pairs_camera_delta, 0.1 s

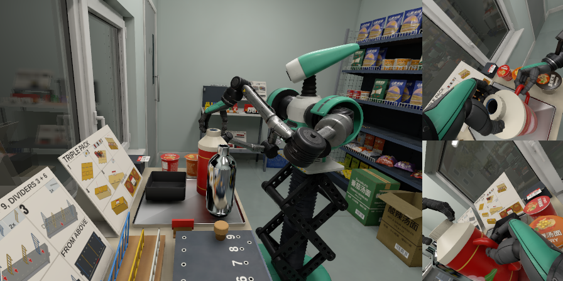R -5 50 1111, 8 41 -91, -99 -3 -10, 2, tips 15 37 125, 21 53 125, 4 55 125, -13 53 122, -27 58 110. L 14 -41 993, -6 96 28, 89 18 -43, 61, tips 15 -9 124, 21 -84 125, 4 -86 125, -13 -84 121, -28 -86 110. Base. Camera 519, 6 -96 -28

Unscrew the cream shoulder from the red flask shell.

R: position x=+0 y=+0 z=+0 rotation rx=+0.0 ry=+0.0 rz=-0.1 grip=-1 thumb thumb_x=+0 thumb_y=+1 thumb_z=-1 index index_x=+0 index_y=-1 index_z=+0 middle middle_x=+0 middle_y=+0 middle_z=+0 ring ring_x=+0 ring_y=-1 ring_z=-1 little little_x=+0 little_y=-1 little_z=-1 | L: position x=+0 y=+0 z=-2 grip=-16 thumb thumb_x=+0 thumb_y=-10 thumb_z=+0 index index_x=+0 index_y=+10 index_z=+0 middle middle_x=+0 middle_y=+8 middle_z=+0 ring ring_x=+1 ring_y=+11 ring_z=+0 little little_x=+0 little_y=+9 little_z=+0 | base forward=+0 left=+0 turn_left=+0.0
